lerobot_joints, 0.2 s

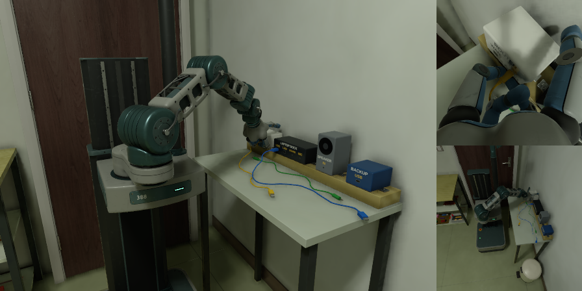R joints -2 -113 54 71 -9 14 114, -102 578 59, -41 52 -75, 91 23 -35, 6, tips 0 -23 159, 118 0 143, 0 3 149, 24 0 99. Torso joints 551. Base. Camera 929 -157 421, -86 43 -28, 46 89 -1
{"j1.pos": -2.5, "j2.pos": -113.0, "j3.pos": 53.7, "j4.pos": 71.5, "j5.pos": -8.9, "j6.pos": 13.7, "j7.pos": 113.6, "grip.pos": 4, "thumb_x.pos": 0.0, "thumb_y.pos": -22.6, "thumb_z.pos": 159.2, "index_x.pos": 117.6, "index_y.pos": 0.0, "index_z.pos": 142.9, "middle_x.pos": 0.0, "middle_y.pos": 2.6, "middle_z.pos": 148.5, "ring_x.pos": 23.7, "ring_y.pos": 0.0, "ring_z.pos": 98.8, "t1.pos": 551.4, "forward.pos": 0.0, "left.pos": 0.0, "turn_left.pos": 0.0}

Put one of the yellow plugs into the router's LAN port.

{"j1.pos": -2.2, "j2.pos": -113.2, "j3.pos": 53.6, "j4.pos": 71.8, "j5.pos": -9.0, "j6.pos": 13.6, "j7.pos": 113.5, "grip.pos": 0, "thumb_x.pos": 0.0, "thumb_y.pos": -37.6, "thumb_z.pos": 158.3, "index_x.pos": 117.9, "index_y.pos": 0.0, "index_z.pos": 142.9, "middle_x.pos": 0.0, "middle_y.pos": -7.4, "middle_z.pos": 143.5, "ring_x.pos": 23.5, "ring_y.pos": 0.0, "ring_z.pos": 98.8, "t1.pos": 551.3, "forward.pos": 0.1, "left.pos": 0.0, "turn_left.pos": 0.0}
